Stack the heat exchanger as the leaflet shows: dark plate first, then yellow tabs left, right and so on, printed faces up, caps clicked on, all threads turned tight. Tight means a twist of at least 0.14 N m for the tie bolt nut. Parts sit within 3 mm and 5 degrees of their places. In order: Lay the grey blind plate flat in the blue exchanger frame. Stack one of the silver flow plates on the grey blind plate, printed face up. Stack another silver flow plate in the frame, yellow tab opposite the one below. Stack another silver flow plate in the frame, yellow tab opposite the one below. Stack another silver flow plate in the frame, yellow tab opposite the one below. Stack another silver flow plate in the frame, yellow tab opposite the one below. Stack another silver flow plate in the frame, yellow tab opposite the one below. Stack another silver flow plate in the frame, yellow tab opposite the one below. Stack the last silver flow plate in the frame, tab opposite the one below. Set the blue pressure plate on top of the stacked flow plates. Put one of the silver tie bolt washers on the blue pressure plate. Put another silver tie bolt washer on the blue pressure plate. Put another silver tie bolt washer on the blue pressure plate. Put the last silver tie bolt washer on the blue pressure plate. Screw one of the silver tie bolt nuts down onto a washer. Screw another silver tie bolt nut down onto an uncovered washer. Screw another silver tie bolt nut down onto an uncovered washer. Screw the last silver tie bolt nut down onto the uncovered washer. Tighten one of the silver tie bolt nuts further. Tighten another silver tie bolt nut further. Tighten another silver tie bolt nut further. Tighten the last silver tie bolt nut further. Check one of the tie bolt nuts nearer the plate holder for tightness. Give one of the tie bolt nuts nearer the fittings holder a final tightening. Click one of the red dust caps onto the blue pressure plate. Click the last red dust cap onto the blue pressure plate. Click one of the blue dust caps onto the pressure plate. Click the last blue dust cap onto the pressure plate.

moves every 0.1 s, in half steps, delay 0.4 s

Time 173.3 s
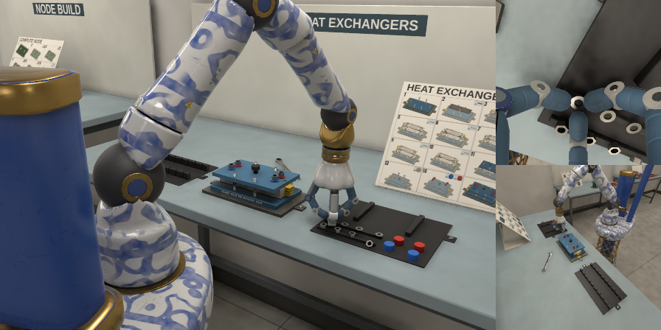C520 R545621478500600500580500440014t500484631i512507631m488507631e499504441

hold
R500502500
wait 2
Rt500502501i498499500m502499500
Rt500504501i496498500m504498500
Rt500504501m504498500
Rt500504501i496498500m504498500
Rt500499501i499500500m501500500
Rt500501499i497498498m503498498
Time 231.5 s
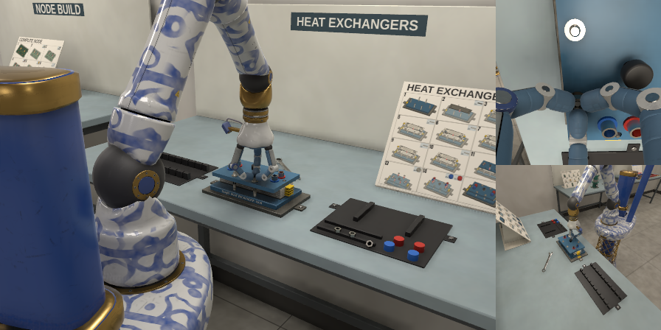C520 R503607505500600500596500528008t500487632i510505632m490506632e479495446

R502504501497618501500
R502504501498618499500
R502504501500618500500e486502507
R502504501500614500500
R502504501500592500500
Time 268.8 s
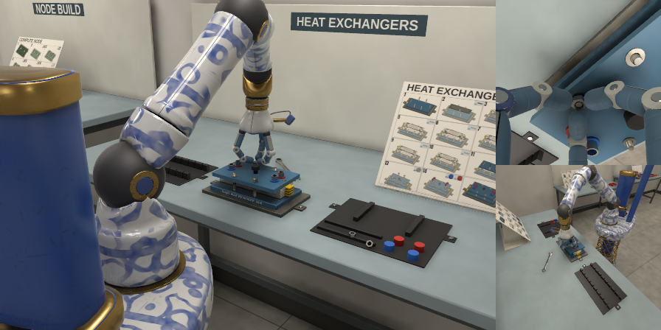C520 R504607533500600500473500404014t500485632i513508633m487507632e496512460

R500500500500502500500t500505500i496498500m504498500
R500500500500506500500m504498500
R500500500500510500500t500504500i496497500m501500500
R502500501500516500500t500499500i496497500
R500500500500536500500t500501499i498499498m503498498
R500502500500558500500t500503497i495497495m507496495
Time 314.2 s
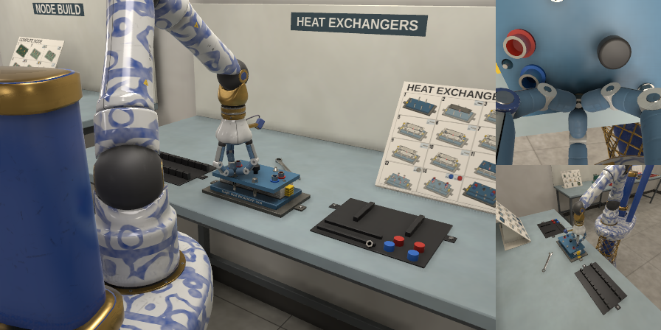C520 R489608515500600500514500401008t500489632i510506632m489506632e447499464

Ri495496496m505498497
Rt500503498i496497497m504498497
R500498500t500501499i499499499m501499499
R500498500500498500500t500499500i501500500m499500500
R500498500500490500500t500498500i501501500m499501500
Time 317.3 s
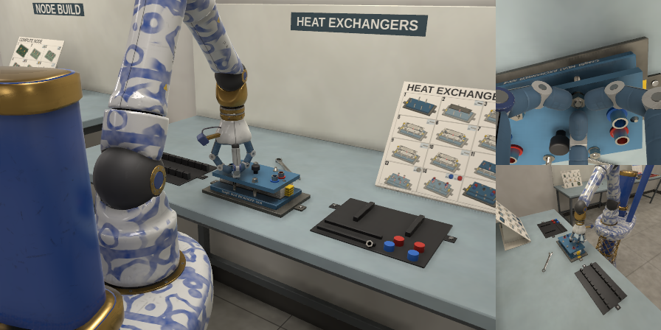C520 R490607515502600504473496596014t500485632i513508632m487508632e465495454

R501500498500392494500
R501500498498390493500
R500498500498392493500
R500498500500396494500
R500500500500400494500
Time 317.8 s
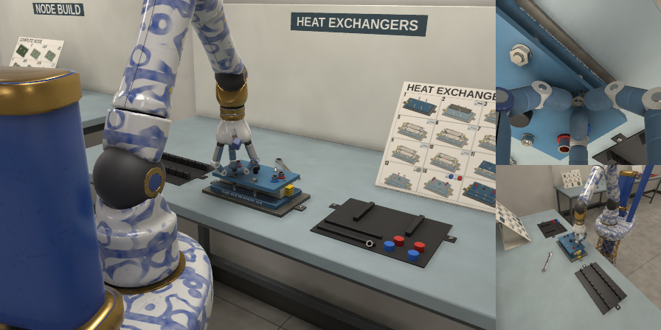C520 R490607515502600505404500529014t500485632i513508632m487508632e469494451

R500500500500410494500
R500500500500422496500
R500502500500438496500
R500504500500450496500
R500504500501464498500e501502503
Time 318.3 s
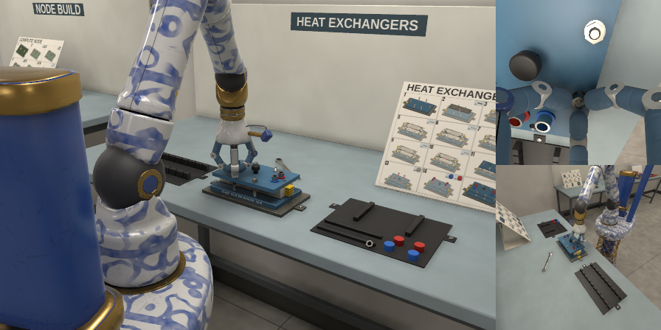C520 R490607515502600506422506437014t500485632i513508632m487508632e474495449

R500502500500478500500
R500502500500488500500
R500500500
hold
hold
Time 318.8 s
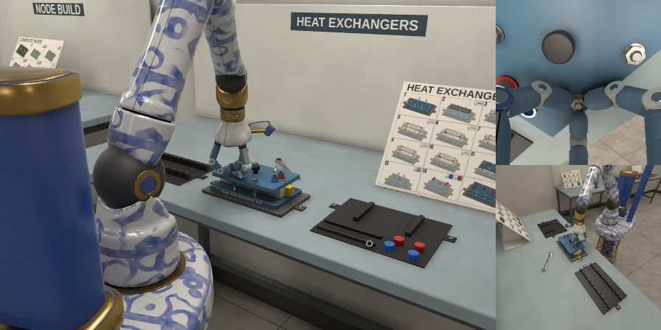C520 R490608515502600507460507409014t500485632i513508632m487508632e477495448

R500500500500502500500t500503500i498499500m502499500
R500500500500506500500t500505500i496498500m504498500
R500500500500510500500
R500500500500516500500t500505500i496498500m500499500
R500500500501534503500t500502498i496498497m504497497
R500500500500558504500t500502497m505497496
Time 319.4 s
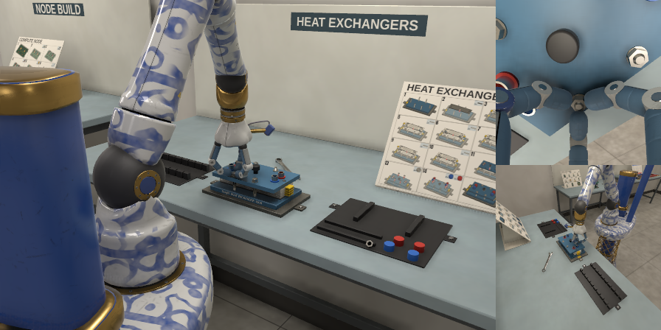C520 R490608515502600507463507407014t500485632i513507632m487508632e477496448

R498502499500586506500
R500502500502608507500i496498497
R500502500502618507500i495498497
R500500500502620507500t500503499i494497496m505497497
R500500500503620510500m506497496
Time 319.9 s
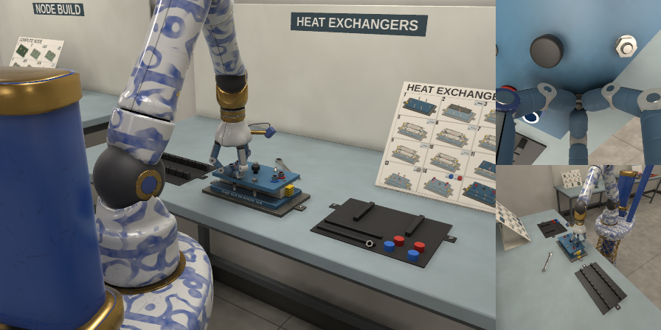C520 R490608515502600507439507421008t500489632i511506633m489506632e476495449

R500502500503620510500t500504498i493496495m507497496
R500502500501618509500i492496494m508496495
R500502500502618507500
R500502500502620507500t500505497i491495493m509496494
R500502500502618507500t500506497i490494493m510495493
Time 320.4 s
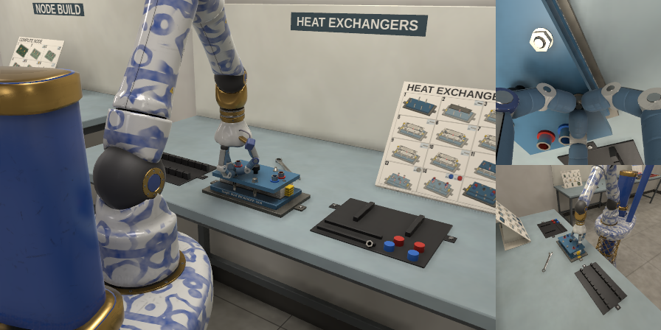C520 R490608514502600507401501514008t500489632i511506632m489506632e470494451

R499502502502608507500
R499502502503598508500t500507496i489493491m511494492
R500502500502582507500
R500502500502572505500t500508495i488493490m512494491
R500502500500566504500i487492489m513494490
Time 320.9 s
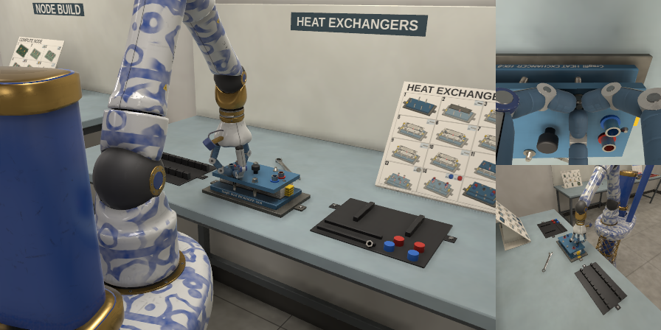C520 R490608514503600507468495595008t500489631i510506632m490506632e464494453

R500502500500566504500
R502502501502566505500t500509494i486492488m514493489
R502502501503564503500t500510494i485491487m515493489
R500502500503564503500t500511493i484491486m515492488
R500502500500564504500
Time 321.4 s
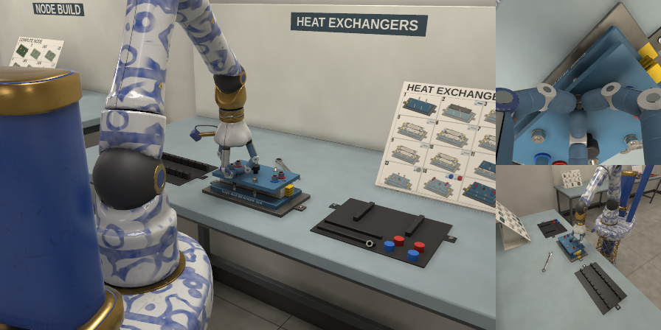C520 R489608514503600507537493593008t500489632i510506632m489506632e461494454

R502502501500566504500t500511492i483490484m517492486
R502502501502566505500
R502502501503566503500
R502502501502566505500
R500502500502566505500
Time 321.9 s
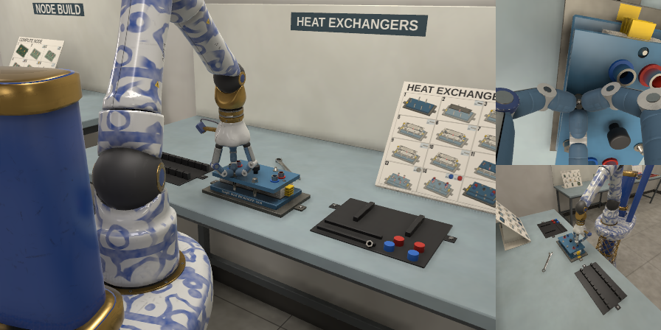C520 R489608514502600506587495550008t500489632i511506632m490506632e457495456

R500502500500566504500
R502502501501564503500
R502502501503566503500
R502502501502566505500
R502502501500562504500
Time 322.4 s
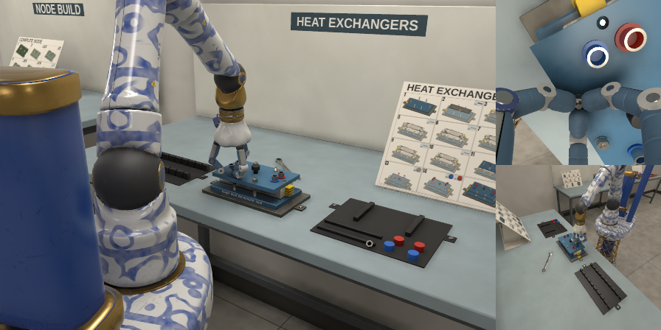C520 R489608514502600507600499491008t500489632i511506632m490506632e454495457

R500502500501548503500
R500502500502532501500
R502502501501524503500
R502502501501522503500
R502502501500522500500
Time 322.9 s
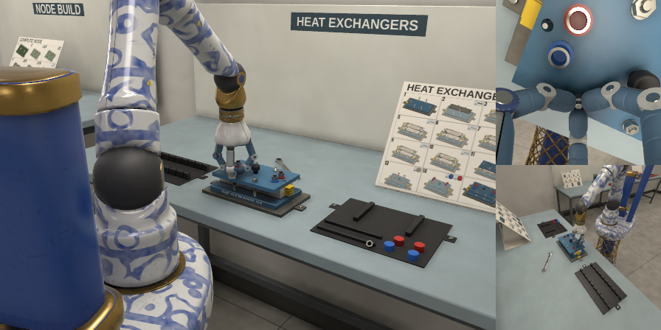C520 R489608514502600506577502436008t500489632i511506632m490506632e451496459

R500502500500522500500
R500502500501522503500
R502502501501522503500
R500500500499492497500
hold
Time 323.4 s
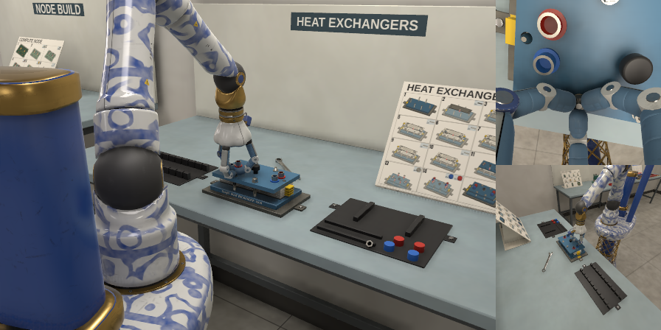C520 R489608514502600506559504419008t500488632i511506632m490506632e449497459

R500500500500492500500
hold
hold
R500498500t500507495i489494491m510495493
R500492500t500501500i499499500m501499500
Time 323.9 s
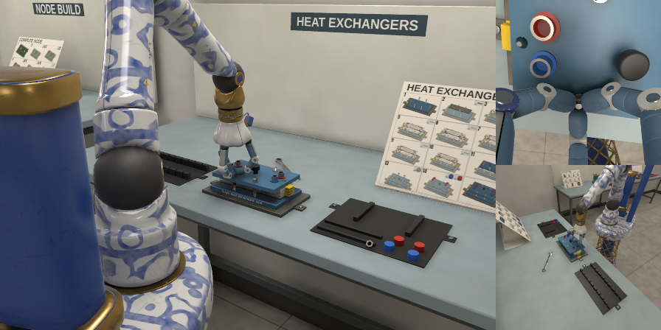C520 R489608515503600506555503416008t500489632i510506632m489506632e448497460

R500474500t500499500i501500500m499500500
R501456498500498500500t500498500i502501500m498501500
R508466490501490498500t500494500i504503500m496503500
R520486482501480496500i504503500
R534494468503464493500
R546492454504452491500
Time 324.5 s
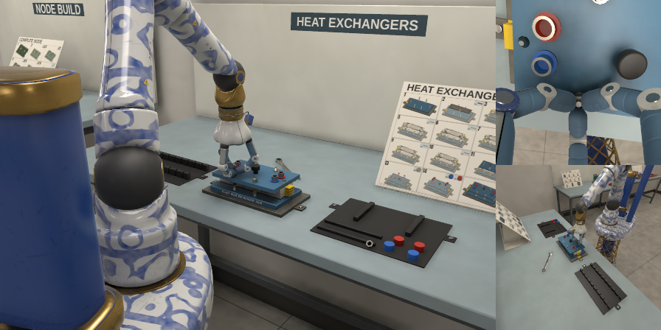C520 R489606515503600506555504416007t500489632i510505632m490505632e448496458

R560490440503438486500
R571488429503424482500
R583492417503410477500
R592498409500402472500
R593504408499404470500
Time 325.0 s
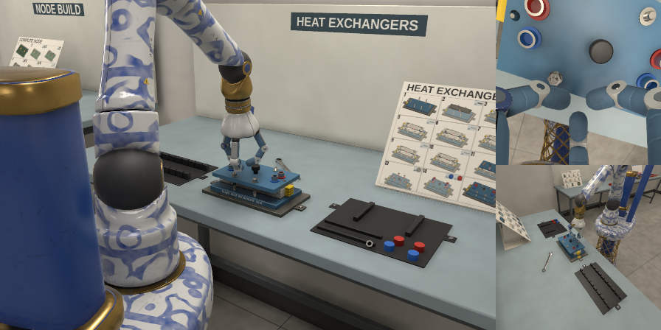C520 R496601508505599510574503433017t500483632i514509632m486508632e452492450

R589506412497408469500
R585508415494412467500
R582508418492414467500
R580508418492416467500
R579510420492420467500e544506481
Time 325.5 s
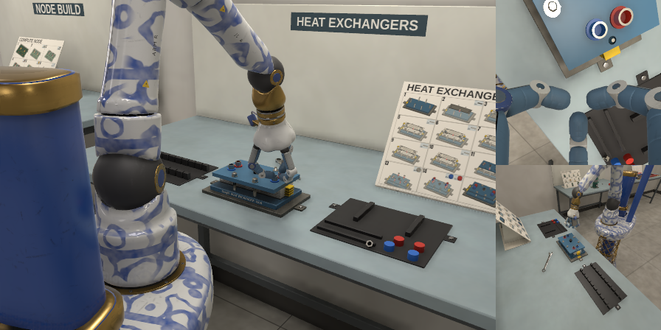C520 R518600486514597521599484507018t500483632i515509632m486508632e461487435

R575510424490424466500
R565506433491434468500
R554508446493448474500
R542522459495464481500
R537534472494476487500
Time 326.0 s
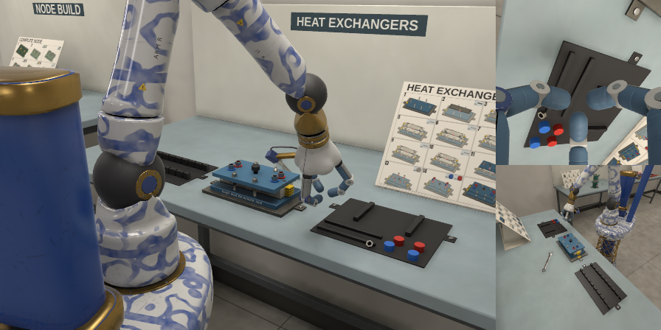C520 R539602465522592531557462573018t500483632i515509632m486508632e470488429

R531546482497488492500
R526554489
R523552492
R517540496
R508520497500500500500
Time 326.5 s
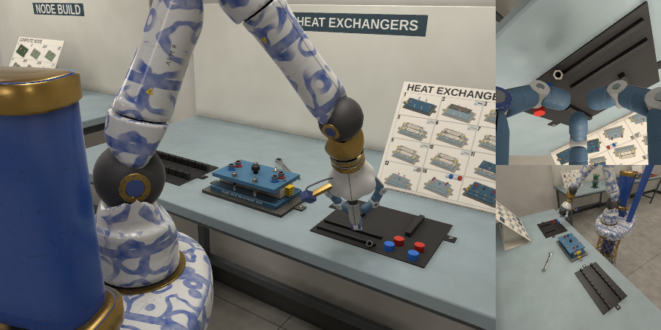C520 R553606452526589537513459590018t500483632i515509632m486508632e482491426

R503506499
hold
hold
hold
R500508506499494497500
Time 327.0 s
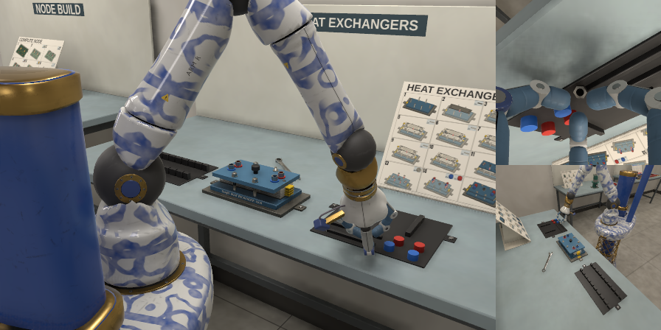C520 R559618450527589537510459591018t500483632i515509632m486508632e494497426

R500516511497490497500
R503516510
R503512508
R503508503
R501506503
hold
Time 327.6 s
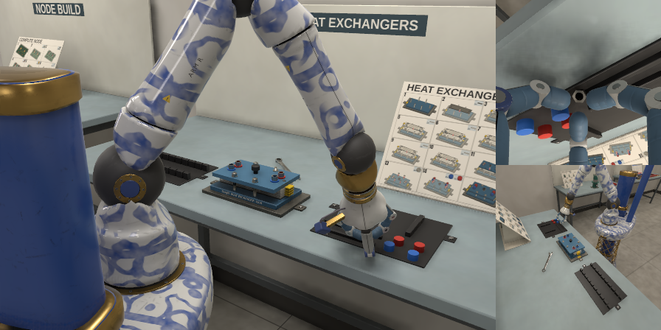C520 R559619451527589537506460591018t500483632i515509632m486508632e495498426

hold
hold
Rt500505500i496498500m504498500
hold
Ri496498500
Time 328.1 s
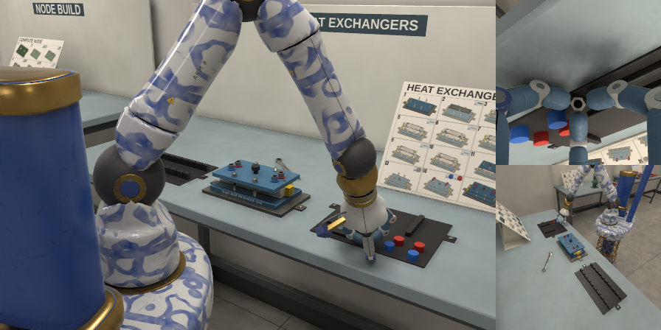C520 R560622453527589537506460592018t500483632i515509632m486508632e497499427

Rt500504500i496497500m504498500
Rt500504500i496497500m499500500
Rt500504500i496497500m499500500
Rt500500499i498499498m502498498
Rt500499499i498499497m505497498
Ri499500498m504498498
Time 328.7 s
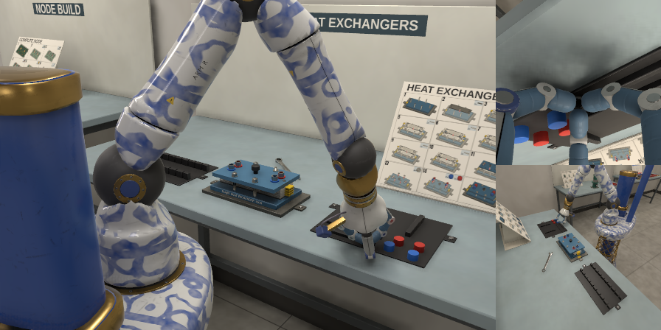C520 R560622453527589537506460592007t500489632i510506633m490506633e497499427

R498498499t500501500i498499499m504498499
R499494497
R497490497
R497490497t500501500i498499499m502499499
R497490497t500501501i500500501m501500501
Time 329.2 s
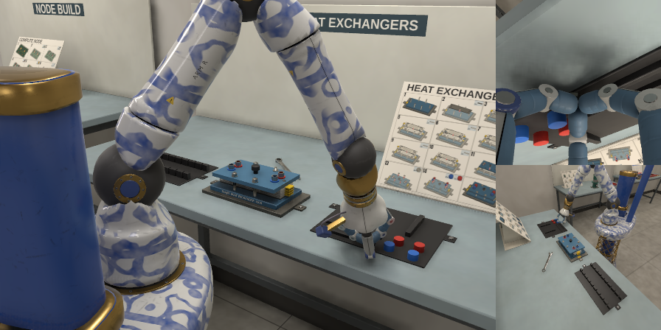C520 R560622453527589537506460592003t500490631i508505631m491505631e497499427

Rt500504501i497498501m503498501
R501498498i497498501
Rt500501500i499500500m501500500
Rt500503498i496498497m504498497
Rm505497497
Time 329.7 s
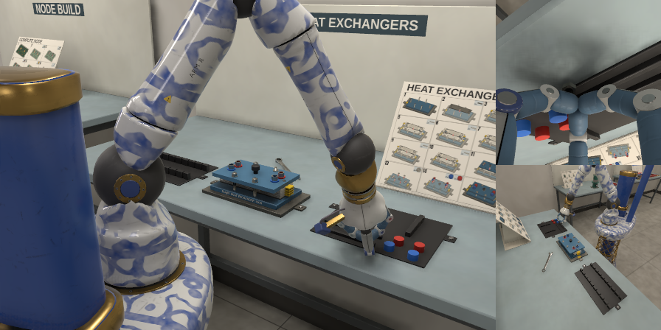C520 R559619452527589537506460592001t500491632i507504632m493504632e495498427

R500500500500506504500t500502498i497498498m503498497
R499500497501514509500t500498499i502501499m499501499
R500500496501526513500t500494499i505503499m495503499
R498502495501538520500t500493500i506503500m494503500
R498502495499544523500t500495500
R498502493500544522500
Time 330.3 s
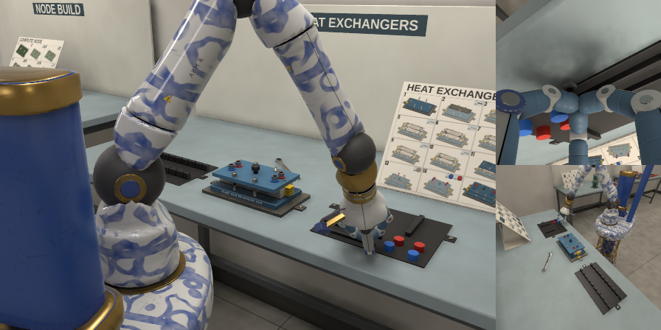C520 R559619451526589536508460591000t500492633i506504633m493504633e495498427

R500502494500534517500m499501500
R500500496498522510500
R500500500498512506500
R498500499500508504500
hold
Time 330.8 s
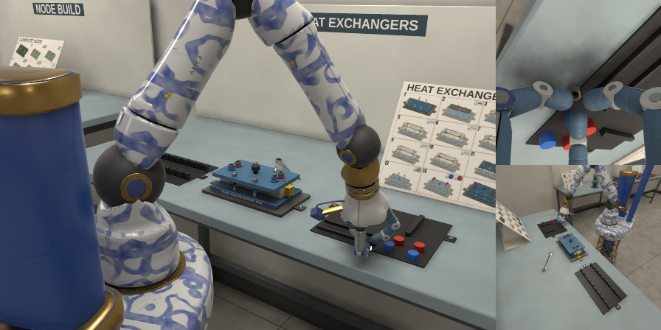C520 R558620450521593529544464582013t500485633i512507633m487507633e494499433

R500500500
hold
hold
hold
R499506502
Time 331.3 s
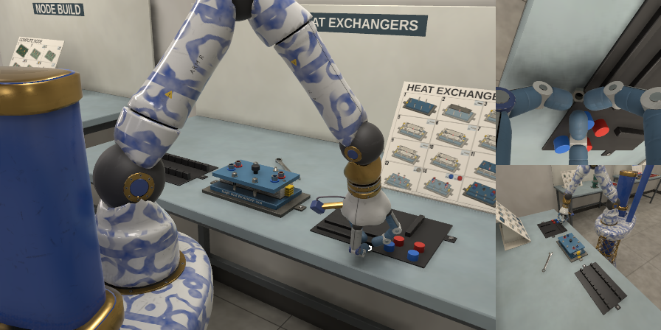C520 R558620449519595526556468576013t500485633i513507633m487507633e494499436

R499510504
R500512504
R500510504
R501506503
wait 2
R500500500
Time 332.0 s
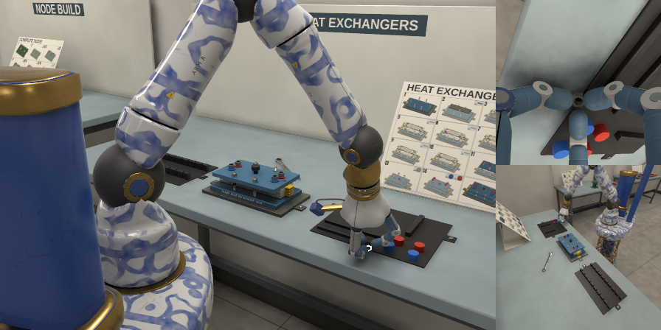C520 R558622450519595526556468576013t500485633i513507633m487507633e495500437

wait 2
R500502500t500505500i495497500m505497500
hold
R500502500t500505500
Rt500501499i498499499m502499499
Rt500503497i496498496m504498496
Ri495497496m505497496
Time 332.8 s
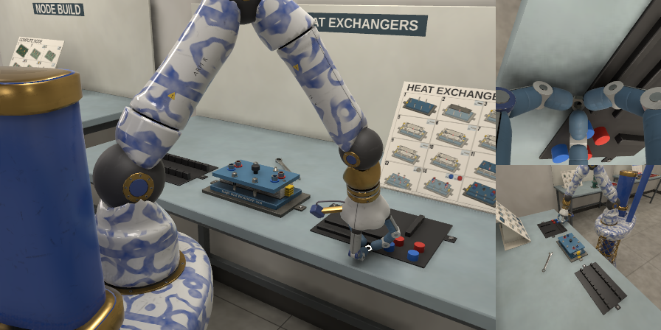C520 R558623450519595526556468577012t500486633i512507633m488507633e496501437

Rt500504497
Ri494497496m506497496
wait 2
R500494500498500499500
R500486500497500501500
R499482502490494504500
R501484503481488510500
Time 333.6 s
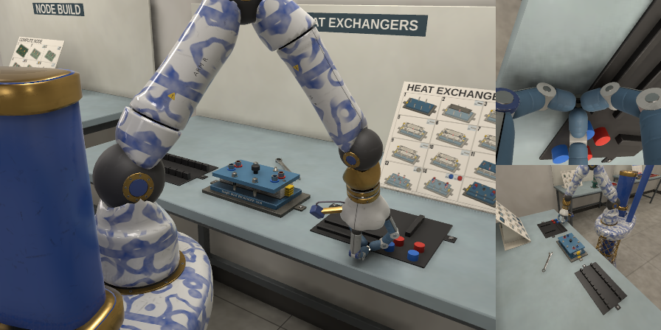C520 R558623450519595526556468577007t500488633i510505633m490506633e496501437

R504482506473484515500
R504480506468482520500
R503482503474484516500
R501490503483490510500
R500494500489494506500
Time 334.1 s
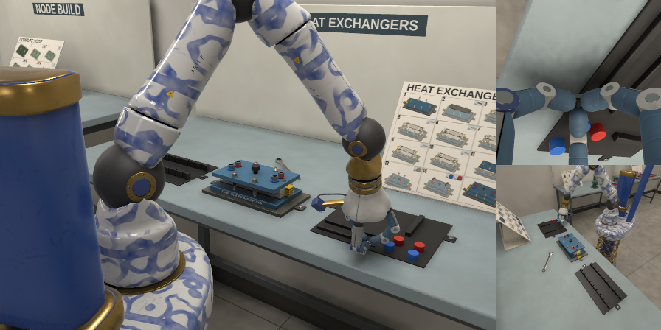C520 R558620450514597520553475581007t500488633i510505633m490506633e494501441

R500496500494496504500
R501498503497498501500
hold
R500500500
hold
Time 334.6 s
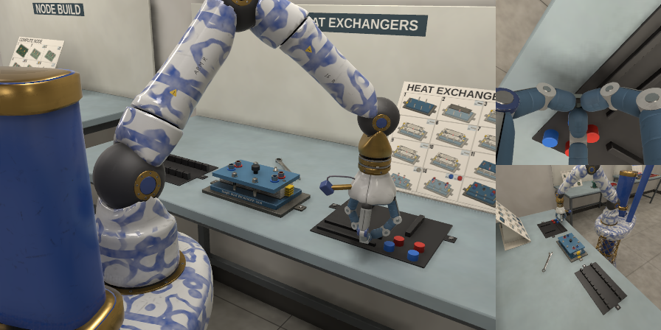C520 R558616450501600501545499589007t500488633i510505633m490506633e493505451

hold
hold
R495490507499490502500
R492480514499478502500
R487466523500466500500
R484456530500454500500
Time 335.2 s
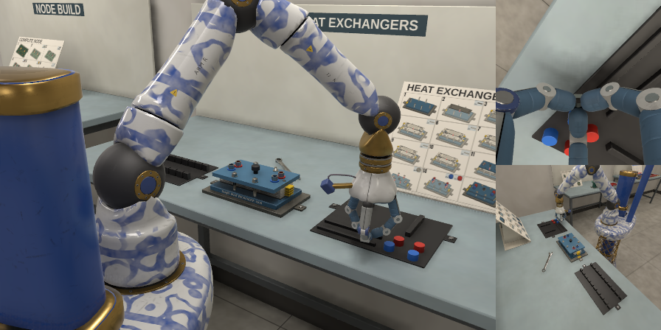C520 R558616450500600500544500590007t500488633i510505633m490506633e493505452

R478442539500438500500
R472438549500426500500
R461452566500414500500
R452474584500404500500
R445492594500396500500e477494510
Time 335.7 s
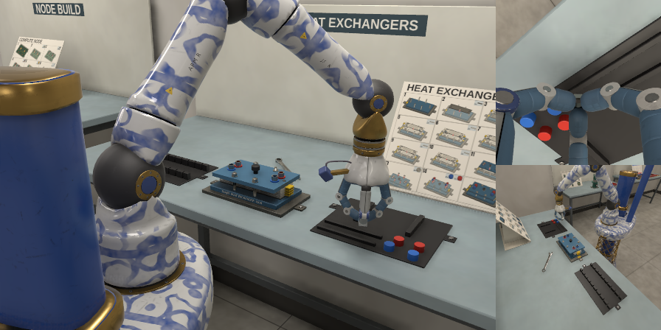C520 R555608455500600500516500599007t500488633i510505633m490506633e489501449

R444498598499392502500t500505496m505497497
R440500601499392502500
R441502599502392501500
R441500599502392501500
R441500599502392501500
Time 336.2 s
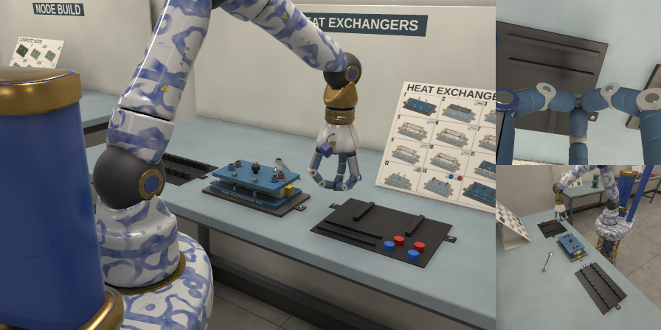C520 R543599476501600500434501575007t500488633i510505633m490506633e480496447

R442500597502396501500
R447500591502402501500
R453500580502412501500
R461504566502424501500
R472512549502438501500
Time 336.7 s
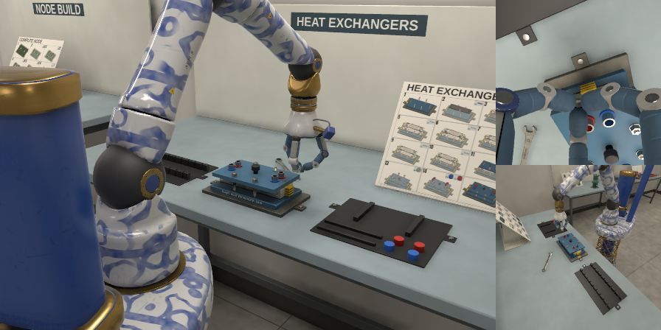C520 R528600503500600500401500485007t500488632i510506633m490506633e478498452

R480522533502452501500e522516511
R487522521502466501500e529514498
R493512512503478499500e529510492
R496506505e518504492
R499502502500496500500
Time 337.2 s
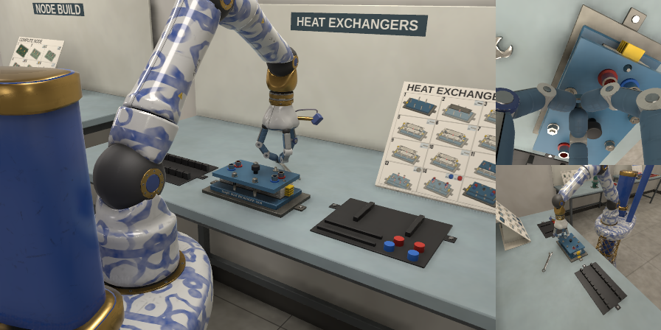C520 R518601521500600500436500423007t500488632i510506633m490506633e480502459

hold
R500500500e509502495
R498500499502500501500
hold
hold
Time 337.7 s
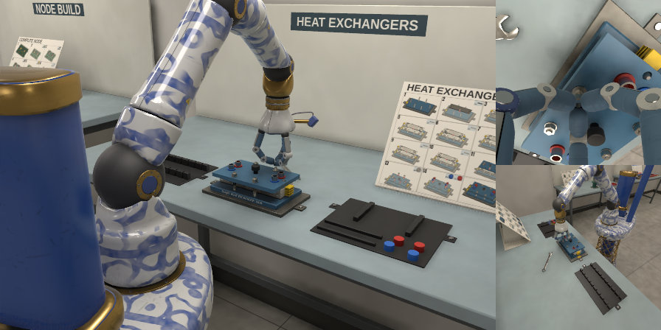C520 R516604524500600500448500415007t500488632i510506633m490506633e486505458

hold
R501504498
R501508498498500499500
R501510498e513506501
R500510500e516506498
hold
